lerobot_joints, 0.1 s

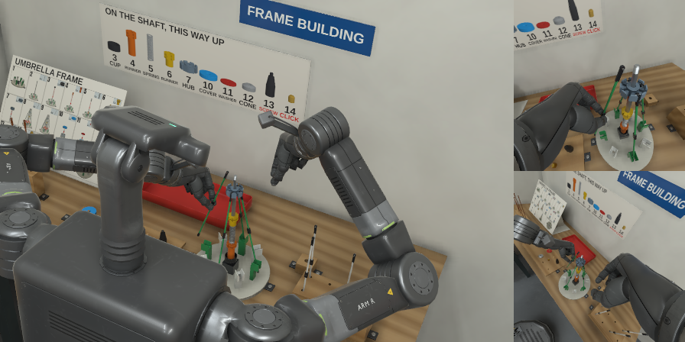R joints 80 29 -43 108 74 -95 47, 462 -53 422, -13 27 -95, 91 42 0, 5, tips 15 33 124, 15 61 126, 6 43 74, -10 40 66, -22 39 60. L joints 86 52 -96 107 48 -43 89, 548 141 208, 9 -47 -88, -99 -11 -4, 0, tips 15 -37 124, 16 -53 126, 6 -44 65, -10 -42 57, -22 -42 52. Torso joints 275. Base. Camera -572 -457 1247, 74 32 -59, 44 -90 6
{"right_j1.pos": 80.1, "right_j2.pos": 29.4, "right_j3.pos": -42.6, "right_j4.pos": 107.6, "right_j5.pos": 73.5, "right_j6.pos": -95.0, "right_j7.pos": 47.2, "right_grip.pos": 5, "right_thumb_x.pos": 14.9, "right_thumb_y.pos": 32.5, "right_thumb_z.pos": 124.2, "right_index_x.pos": 15.4, "right_index_y.pos": 61.2, "right_index_z.pos": 126.0, "right_middle_x.pos": 6.3, "right_middle_y.pos": 43.4, "right_middle_z.pos": 74.3, "right_ring_x.pos": -9.8, "right_ring_y.pos": 40.3, "right_ring_z.pos": 65.7, "right_little_x.pos": -21.5, "right_little_y.pos": 39.2, "right_little_z.pos": 59.7, "left_j1.pos": 85.8, "left_j2.pos": 51.9, "left_j3.pos": -96.0, "left_j4.pos": 106.9, "left_j5.pos": 47.8, "left_j6.pos": -42.7, "left_j7.pos": 89.2, "left_grip.pos": 0, "left_thumb_x.pos": 14.8, "left_thumb_y.pos": -37.3, "left_thumb_z.pos": 124.4, "left_index_x.pos": 16.4, "left_index_y.pos": -53.1, "left_index_z.pos": 125.8, "left_middle_x.pos": 6.4, "left_middle_y.pos": -44.3, "left_middle_z.pos": 64.6, "left_ring_x.pos": -9.8, "left_ring_y.pos": -42.1, "left_ring_z.pos": 57.2, "left_little_x.pos": -21.8, "left_little_y.pos": -41.7, "left_little_z.pos": 52.1, "t1.pos": 274.9, "forward.pos": 0.0, "left.pos": 0.0, "turn_left.pos": 0.0}

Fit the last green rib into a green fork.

{"right_j1.pos": 80.1, "right_j2.pos": 29.4, "right_j3.pos": -42.6, "right_j4.pos": 107.6, "right_j5.pos": 73.5, "right_j6.pos": -95.0, "right_j7.pos": 47.2, "right_grip.pos": 5, "right_thumb_x.pos": 14.9, "right_thumb_y.pos": 31.9, "right_thumb_z.pos": 124.2, "right_index_x.pos": 15.3, "right_index_y.pos": 61.2, "right_index_z.pos": 125.9, "right_middle_x.pos": 6.3, "right_middle_y.pos": 43.5, "right_middle_z.pos": 74.1, "right_ring_x.pos": -9.8, "right_ring_y.pos": 40.2, "right_ring_z.pos": 65.2, "right_little_x.pos": -21.2, "right_little_y.pos": 39.2, "right_little_z.pos": 58.9, "left_j1.pos": 85.5, "left_j2.pos": 51.5, "left_j3.pos": -95.8, "left_j4.pos": 106.9, "left_j5.pos": 47.4, "left_j6.pos": -43.0, "left_j7.pos": 89.7, "left_grip.pos": 0, "left_thumb_x.pos": 15.2, "left_thumb_y.pos": -45.0, "left_thumb_z.pos": 122.2, "left_index_x.pos": 17.6, "left_index_y.pos": -45.7, "left_index_z.pos": 123.4, "left_middle_x.pos": 6.4, "left_middle_y.pos": -44.4, "left_middle_z.pos": 64.6, "left_ring_x.pos": -9.9, "left_ring_y.pos": -41.8, "left_ring_z.pos": 57.4, "left_little_x.pos": -21.5, "left_little_y.pos": -41.7, "left_little_z.pos": 52.0, "t1.pos": 275.0, "forward.pos": 0.0, "left.pos": 0.0, "turn_left.pos": 0.0}
